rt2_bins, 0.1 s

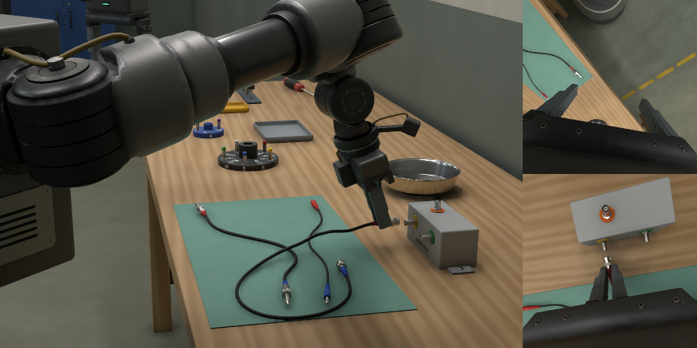R 676 -252 48, 25 -21 -95, -63 -77 0, 8. L 572 221 257, 0 0 -100, 0 100 0, 110. Camera -447 -901 510, 75 60 -29, 62 -78 0

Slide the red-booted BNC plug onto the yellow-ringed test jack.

0 129 127 127 128 128 126 255 128 128 128 128 128 128 0
